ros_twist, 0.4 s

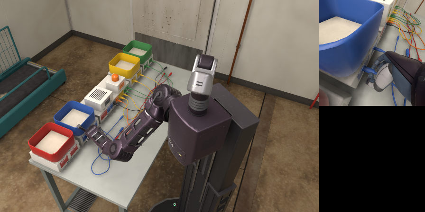R 336 -524 26, 44 -25 -86, -79 -57 -24, 1, tips 14 29 89, 16 48 92, 5 38 52, -8 36 47, -18 35 43. Base. Camera 511 497 1262, -37 -61 -70, -87 49 4

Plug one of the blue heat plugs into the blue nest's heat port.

twist: {linear: {x: -0.002, y: -0.001, z: -0.003}, angular: {x: 0.00, y: 0.00, z: 0.00}}
gripper: {position: 0.000}
thumb: {thumb_x: 0.000, thumb_y: 0.000, thumb_z: 0.000}
index: {index_x: 0.000, index_y: 0.000, index_z: 0.000}
middle: {middle_x: 0.000, middle_y: 0.000, middle_z: 0.000}
ring: {ring_x: 0.000, ring_y: 0.000, ring_z: 0.000}
little: {little_x: 0.000, little_y: 0.000, little_z: 0.000}
cmd_vel: {linear: {x: 0.000, y: 0.000}, angular: {z: 0.000}}
